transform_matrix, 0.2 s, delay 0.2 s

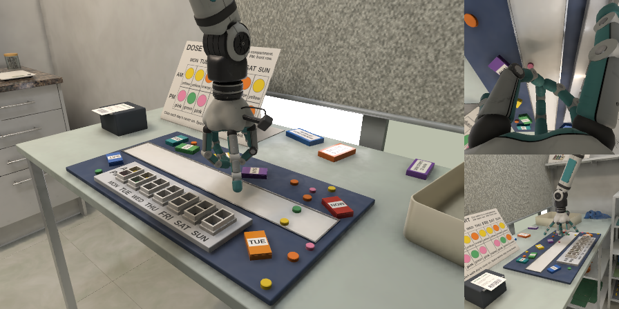R 585 34 70, 1 -1 -100, -62 78 -1, 0, tips 0 -7 133, 105 -34 135, 7 6 134, -5 4 136, -106 -34 134. Base. Camera 151 -470 383, 61 69 -40, 75 -66 -1
matrix: -0.782 -0.623 0.006 0.585 -0.623 0.782 -0.005 0.034 -0.002 -0.008 -1.000 0.070; gripper: 0.000; thumb: 0.000 -0.007 0.133; index: 0.105 -0.034 0.135; middle: 0.007 0.006 0.134; ring: -0.005 0.004 0.136; little: -0.106 -0.034 0.134
base: 0.000 0.000 0.000

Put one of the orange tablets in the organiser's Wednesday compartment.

matrix: -0.771 -0.637 0.005 0.609 -0.637 0.771 -0.006 0.018 0.000 -0.008 -1.000 0.069; gripper: 0.023; thumb: 0.000 -0.022 0.133; index: 0.111 -0.036 0.131; middle: 0.015 0.019 0.135; ring: -0.014 0.019 0.135; little: -0.111 -0.036 0.131
